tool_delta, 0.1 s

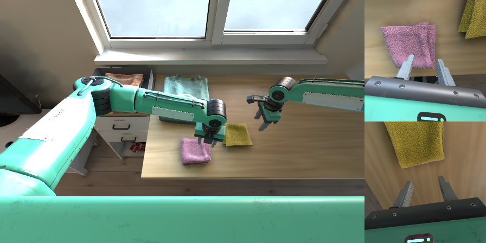R 359 592 413, 0 100 1, -1 -1 100, 55. L 104 602 314, -1 100 1, 97 1 -23, 48. Base. Head 0 54. Camera 1455, 0 81 58, 100 0 0

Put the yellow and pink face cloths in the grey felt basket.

R515500502501500500500 L498492501500500515503 B500500500
